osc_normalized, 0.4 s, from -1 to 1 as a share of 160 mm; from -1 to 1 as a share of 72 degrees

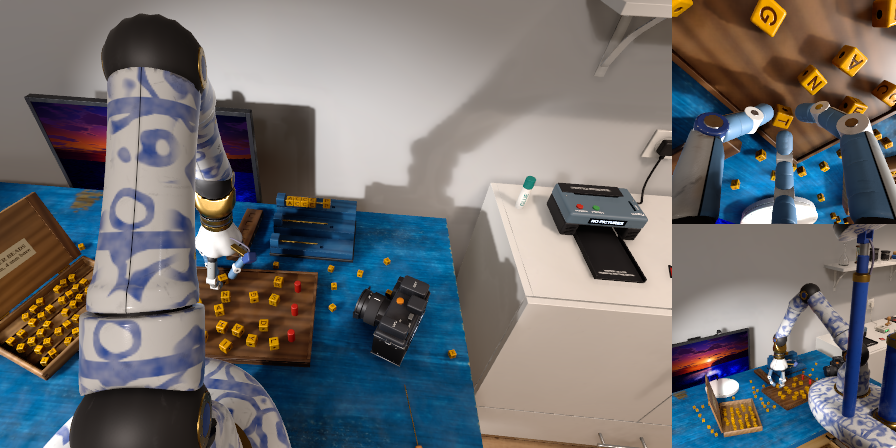R 484 98 37, -6 8 -100, -44 89 9, 26, tips 0 -21 147, 18 11 147, -18 11 147. Base. Camera -78 -167 731, 73 3 -68, 7 -100 3

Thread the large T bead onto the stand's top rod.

[-0.001, 0.000, -0.010, 0.000, 0.000, 0.000, 0.73, 0.000, 0.023, 0.000, -0.022, -0.013, 0.000, 0.015, -0.015, 0.001, 0.000, 0.000, 0.000]
